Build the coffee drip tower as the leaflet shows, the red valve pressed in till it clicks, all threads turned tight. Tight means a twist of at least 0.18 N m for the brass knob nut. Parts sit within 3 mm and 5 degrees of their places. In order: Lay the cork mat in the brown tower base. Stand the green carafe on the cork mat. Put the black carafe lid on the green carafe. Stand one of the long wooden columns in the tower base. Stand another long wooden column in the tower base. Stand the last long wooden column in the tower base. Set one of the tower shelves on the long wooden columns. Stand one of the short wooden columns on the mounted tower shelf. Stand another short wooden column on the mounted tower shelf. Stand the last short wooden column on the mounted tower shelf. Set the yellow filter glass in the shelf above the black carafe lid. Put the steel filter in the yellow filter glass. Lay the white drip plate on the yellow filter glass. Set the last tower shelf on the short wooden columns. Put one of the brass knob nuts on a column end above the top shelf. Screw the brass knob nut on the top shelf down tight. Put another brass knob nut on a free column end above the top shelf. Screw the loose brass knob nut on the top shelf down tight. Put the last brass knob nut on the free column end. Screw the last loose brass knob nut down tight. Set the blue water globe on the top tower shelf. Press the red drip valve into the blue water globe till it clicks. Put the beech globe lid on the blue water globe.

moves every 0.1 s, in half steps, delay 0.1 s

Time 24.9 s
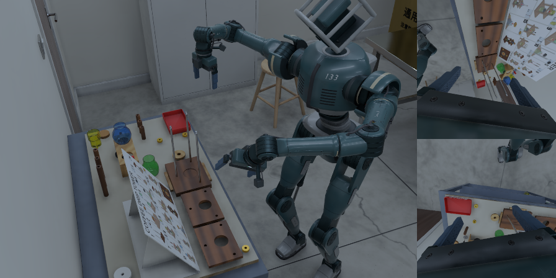C538 R486740651500600500562500422110e516710715 L511750517459582540409461488110e608705500

L566510413465494464500e504480501
L564502421471492467500e506486500
L559496426474492470500e504488501
L552492436478492474500e503486503
L547490448480490478500e504486501
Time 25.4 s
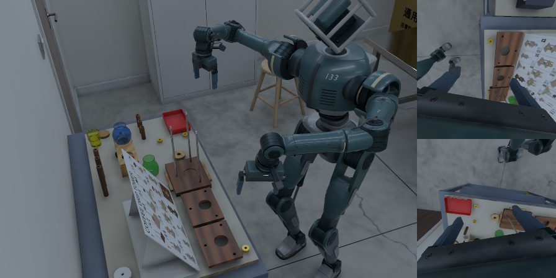C538 R486739651500600500562500422110e516710715 L528750494487598512401488489110e609700500

L539490459484492482500e504488501
L530492468488494486500e500494500
L521494478493494490500e500498500
L511496488494496494500
L504498496
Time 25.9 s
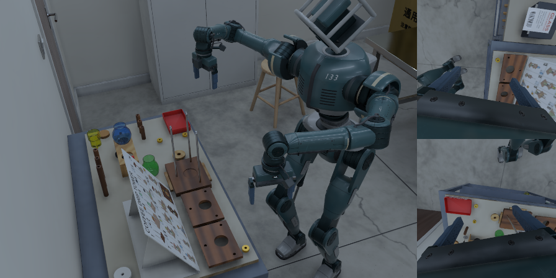C538 R486740651500600500562500422110e516710715 L537748485500600500402500482110e610697500

hold
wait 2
R497500500500504500500
R494500500500508503500
R493498499502514504500
R490498499502518504500
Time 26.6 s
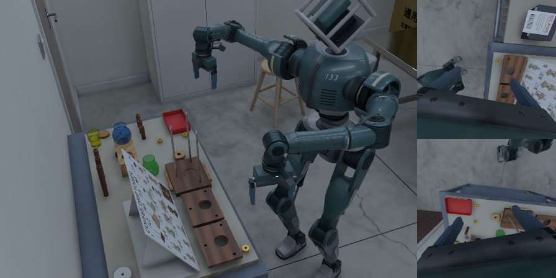C538 R485740651500600500560500420110e516710714 L537748485500600499402500482110e610697500

R484498499500524506500
R482498499499530507500
R479496499499536510500
R474494498499540513500
R473494496497544511500e491498492
